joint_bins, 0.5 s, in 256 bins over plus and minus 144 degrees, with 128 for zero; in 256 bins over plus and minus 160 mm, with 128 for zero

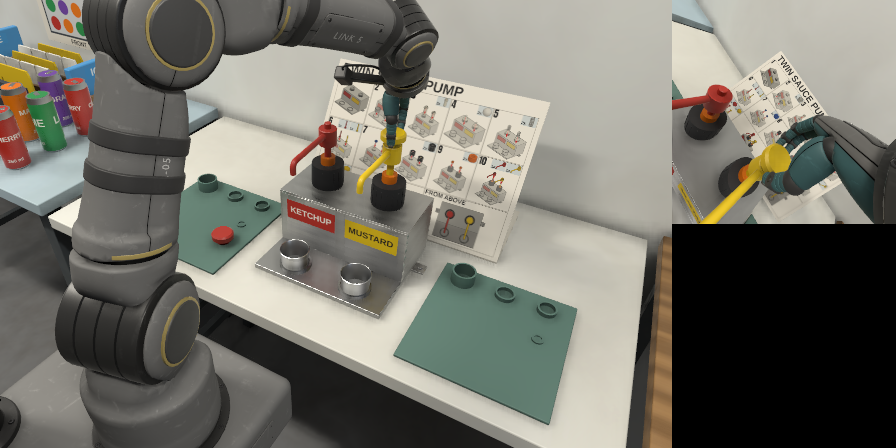R joints -14 15 -32 95 39 44 -51, 550 -51 248, 1 1 -100, 97 26 2, 35, tips 13 15 104, 20 62 105, 5 62 105. Torso joints 534. Base. Camera -136 -322 616, 70 38 -60, 49 -87 2

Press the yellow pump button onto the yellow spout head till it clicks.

128 128 128 128 127 128 129 64 128 128 128 128 128 128 128 128 128 128 128 128 128
